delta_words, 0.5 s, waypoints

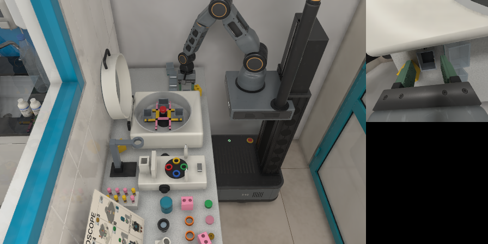R 14 1147 1272, -1 98 -20, -100 -1 -1, 56. Base. Camera 1228, 0 75 67, 100 0 0

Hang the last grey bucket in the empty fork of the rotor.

R down 20 tipright 1 B500500500
